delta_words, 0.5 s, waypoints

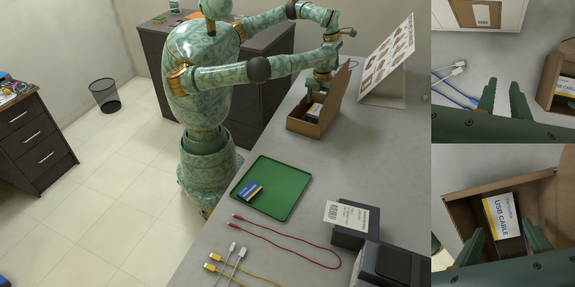R 358 746 1054, 0 100 1, 80 1 -60, 63. L 468 670 1215, 21 96 -16, -61 0 -80, 22. Base. Camera 814, -7 66 75, 99 11 0

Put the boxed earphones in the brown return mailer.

R left 76 up 46 near 96 tipaway 0 open 4 L right 0 B500500500
